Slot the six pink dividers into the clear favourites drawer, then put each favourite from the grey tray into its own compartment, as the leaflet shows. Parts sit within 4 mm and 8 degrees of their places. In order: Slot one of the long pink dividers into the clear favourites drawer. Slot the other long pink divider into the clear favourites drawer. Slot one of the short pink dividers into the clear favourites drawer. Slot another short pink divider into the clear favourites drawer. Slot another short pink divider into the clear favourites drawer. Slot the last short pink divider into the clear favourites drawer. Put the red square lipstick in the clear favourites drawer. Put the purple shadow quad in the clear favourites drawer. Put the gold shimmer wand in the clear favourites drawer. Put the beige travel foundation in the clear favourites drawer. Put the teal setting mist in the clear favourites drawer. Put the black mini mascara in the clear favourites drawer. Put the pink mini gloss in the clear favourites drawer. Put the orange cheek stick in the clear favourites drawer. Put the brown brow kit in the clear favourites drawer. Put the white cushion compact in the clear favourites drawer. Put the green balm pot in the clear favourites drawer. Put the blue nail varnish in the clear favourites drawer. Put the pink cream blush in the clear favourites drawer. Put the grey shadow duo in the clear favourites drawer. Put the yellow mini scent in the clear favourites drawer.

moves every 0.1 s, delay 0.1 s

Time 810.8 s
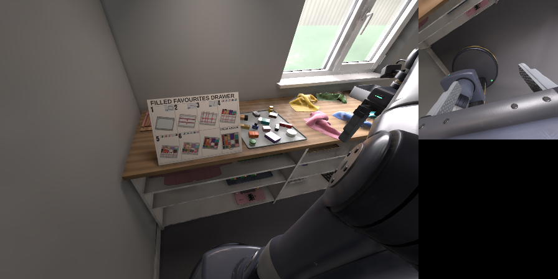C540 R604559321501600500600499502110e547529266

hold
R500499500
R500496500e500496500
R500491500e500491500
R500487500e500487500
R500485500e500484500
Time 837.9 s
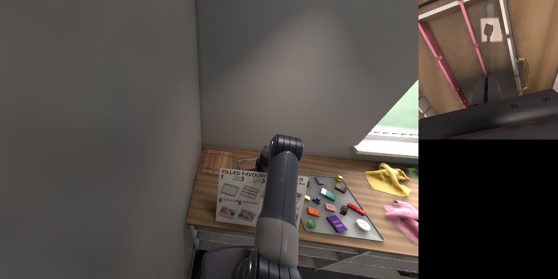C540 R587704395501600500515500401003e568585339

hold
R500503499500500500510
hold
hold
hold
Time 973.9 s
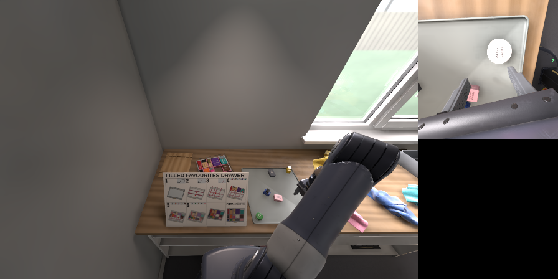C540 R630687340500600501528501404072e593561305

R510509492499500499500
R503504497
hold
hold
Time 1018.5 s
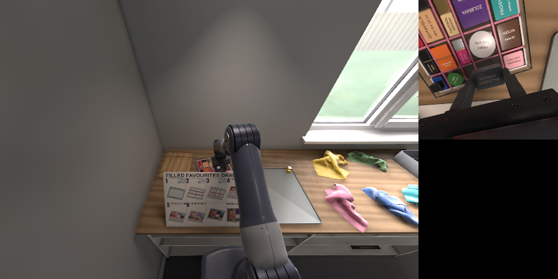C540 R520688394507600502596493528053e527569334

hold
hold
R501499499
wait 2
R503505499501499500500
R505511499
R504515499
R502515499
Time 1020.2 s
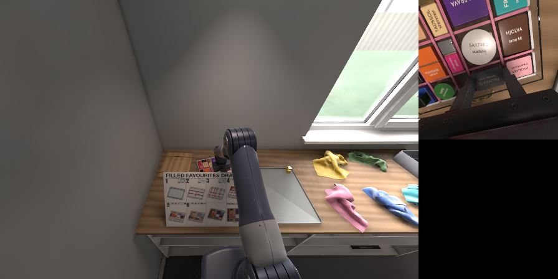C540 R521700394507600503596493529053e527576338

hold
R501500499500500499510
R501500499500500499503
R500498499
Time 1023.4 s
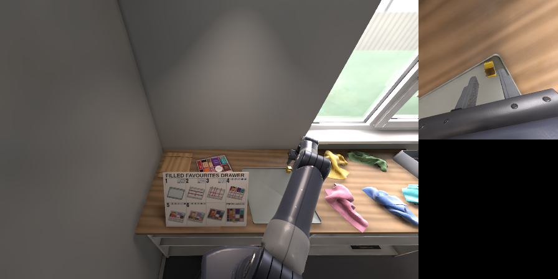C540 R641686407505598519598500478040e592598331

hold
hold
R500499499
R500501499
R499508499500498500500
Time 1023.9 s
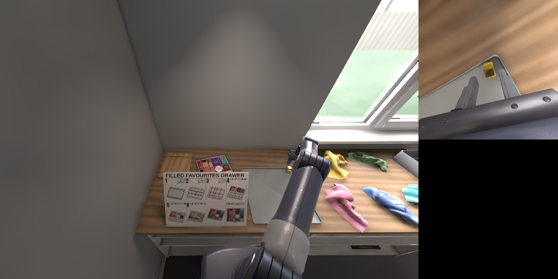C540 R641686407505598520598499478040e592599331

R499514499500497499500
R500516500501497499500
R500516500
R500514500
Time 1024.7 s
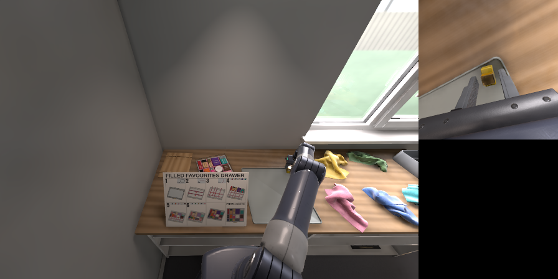C540 R641697408505598520598499482040e593607332

R500499499500500500460
hold
hold
hold
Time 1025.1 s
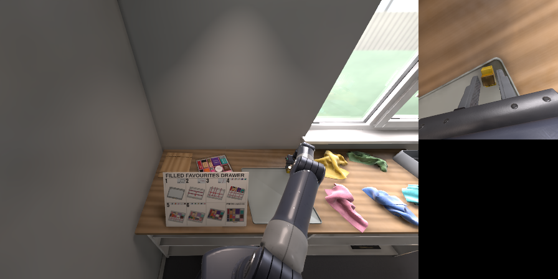C540 R641697408505598520598499482028e593607332

hold
hold
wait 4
R498499499
hold
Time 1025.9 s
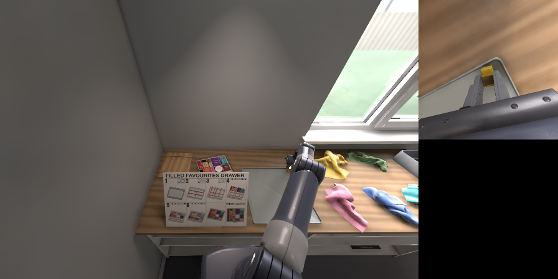C540 R641697408505598520598499482021e593607332

hold
hold
R500487499
R499475499
R496465498
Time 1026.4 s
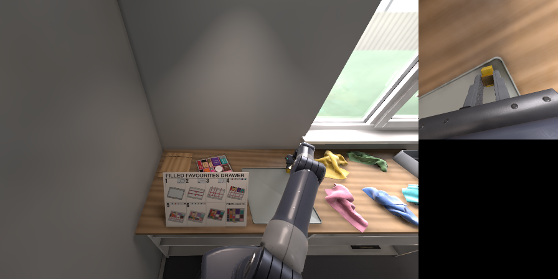C540 R641695408505598520598499482021e593606332

R489464498500499500500
R472473498500498500500
R454485496499496500500
R444493495499495500500
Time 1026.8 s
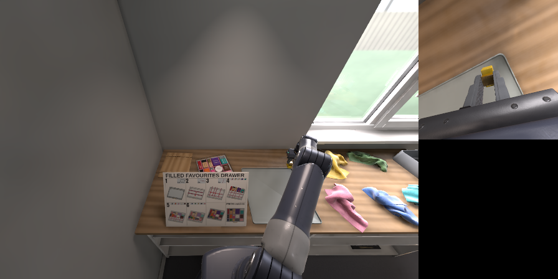C540 R635682408505598520599499483021e589591331

R441497495500495501500
R440499495500495501500
R441499495500495500500
R441499496500495500500
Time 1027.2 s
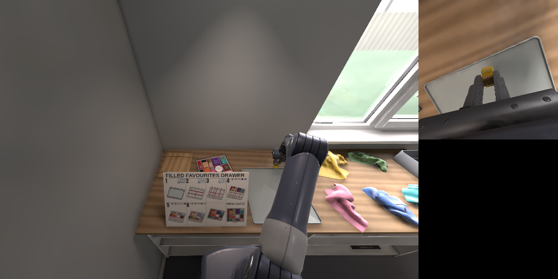C540 R610680405503598520600499491021e577576330

R440499495500495501500
R441499495500495501500
R442498495500495500500
R441499495500494500500
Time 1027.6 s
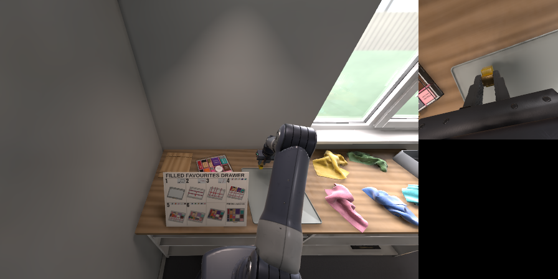C540 R584680403501598521600499499021e564567330

R441499495500494501500
R442499495500495501500
R441499495500495500500
R441499496500495500500
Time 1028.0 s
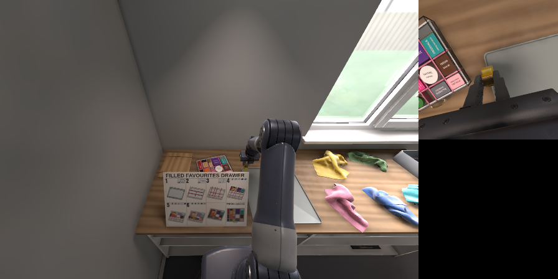C540 R557680401499598521600499507021e550563329

R441499495500495501500
R442499495500495501500
R442499493500494500500
R445500487501492500500
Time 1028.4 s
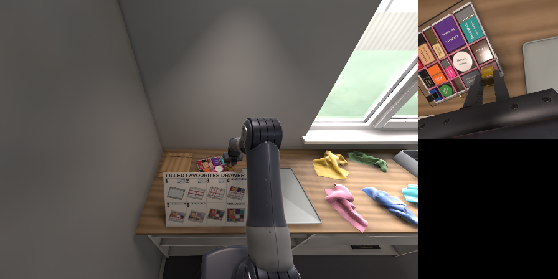C540 R532680399498598521599499515021e537561329

R452501481501490501500
R468506482500492501500
R483509488500495501500
R494507494
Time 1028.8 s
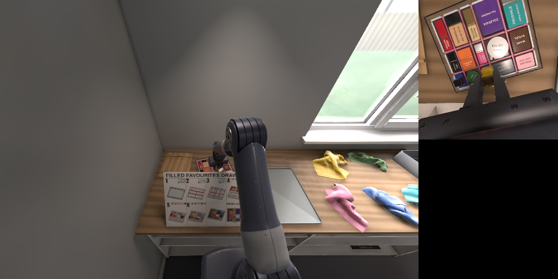C540 R511681392495598521596499527021e527560326

R499502497
R501500498500500500500
R501499499
R501500500
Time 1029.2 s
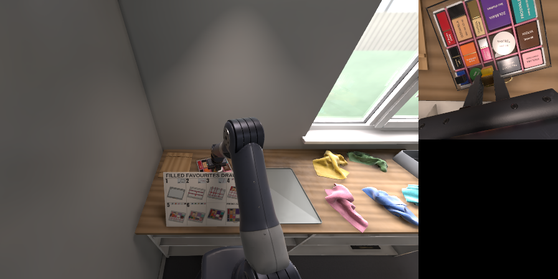C540 R509683390494598521596500529021e525560327

R501506501
R502513501
R502517501
R501515500
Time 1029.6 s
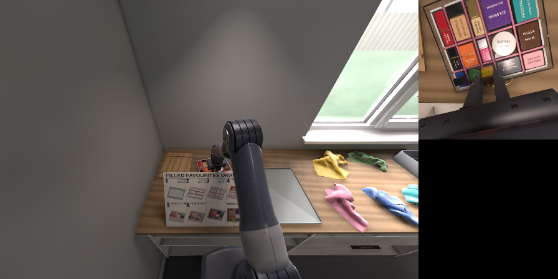C540 R510688391494598521596500529021e525564329

R501514499
R501512499
R501512499
R501510499
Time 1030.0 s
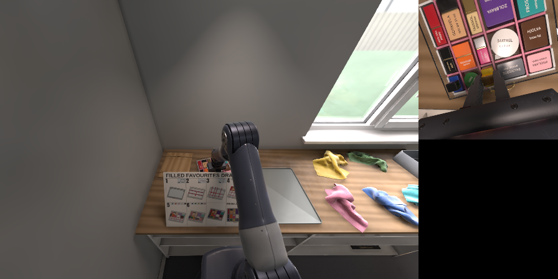C540 R510693391494598521596500529021e525567332

R500506499
R500501499
hold
hold
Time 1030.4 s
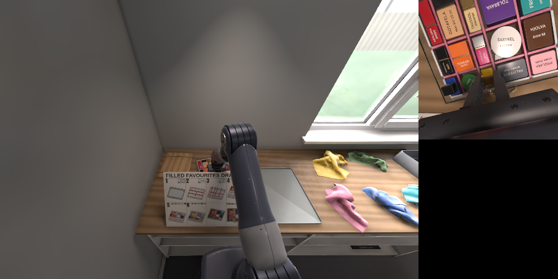C540 R510696391494598521596499529021e524569333

R501500499500500500510
R501500499500500500503
R501495499
R500486500
R500476501499500500500
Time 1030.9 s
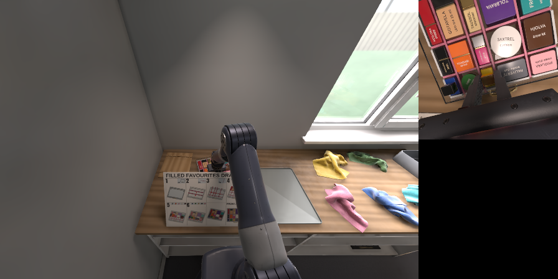C540 R510696391494598521596499529024e524568333

R501469504497499499500
R502463509495499498540
R503458514492500498540
R503457515490500498540
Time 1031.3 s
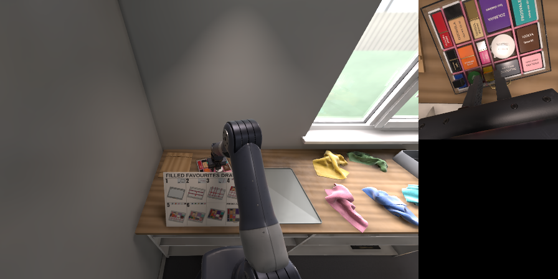C540 R510681394496599515596499529030e526562328

R503459515491500498540
R502466513492500498540
R502476509494500499540
R502486504497500499539
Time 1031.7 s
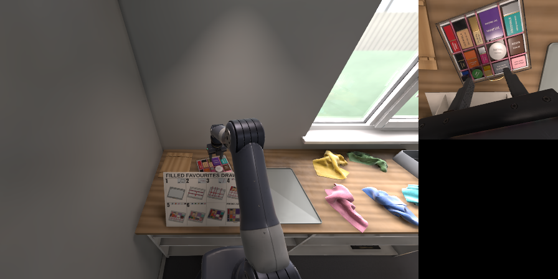C540 R511665401500600502596500529066e527563329

R501494501
hold
hold
hold
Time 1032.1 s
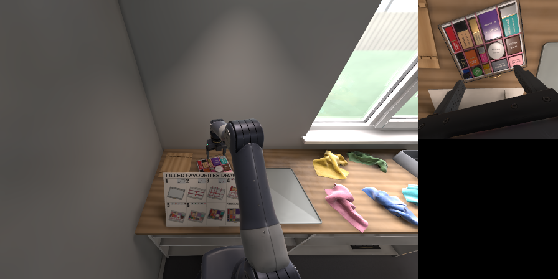C540 R511662402501600500596499529100e527563329

hold
hold
R502499499
hold
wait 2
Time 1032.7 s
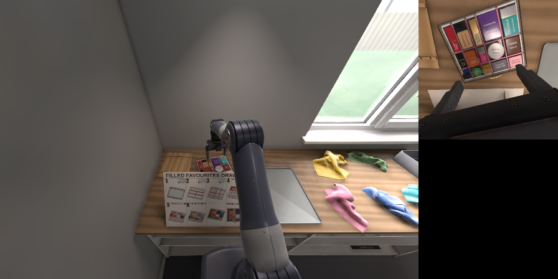C540 R511663402500600500596499529100e527563329

hold
hold
hold
hold
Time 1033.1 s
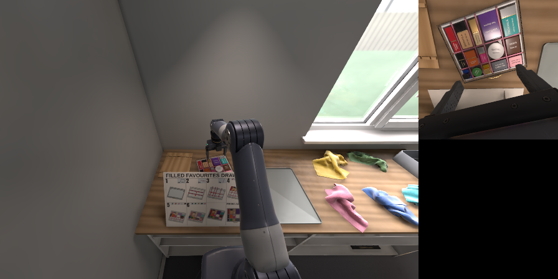C540 R511663402500600500596499529100e527563329

hold
hold
hold
hold
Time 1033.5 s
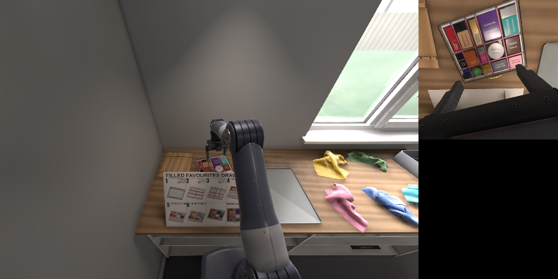C540 R511662402500600500596499529100e527563329

done
